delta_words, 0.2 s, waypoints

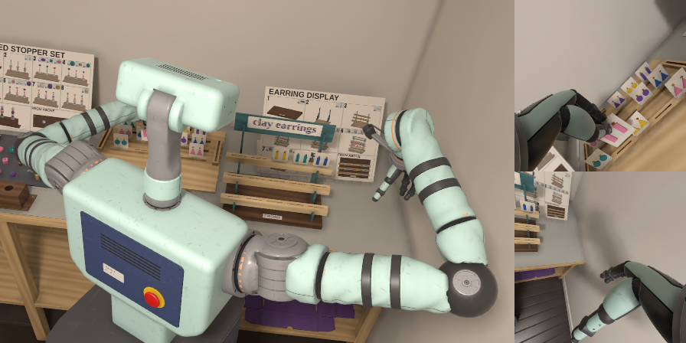R 367 666 732, -23 96 -13, 83 26 50, 81, tips 13 -10 103, 18 89 104, 3 90 105. L -253 938 1266, 3 99 16, -6 17 -98, 0, tips 13 -33 104, 18 -43 106, 4 -43 105. Base. Camera 1089, 7 65 76, 99 -11 0

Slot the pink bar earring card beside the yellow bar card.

R right 0 L right 42 up 23 near 28 tipaway 3 tipright 1t501489496i499508497m500504498 B500500500
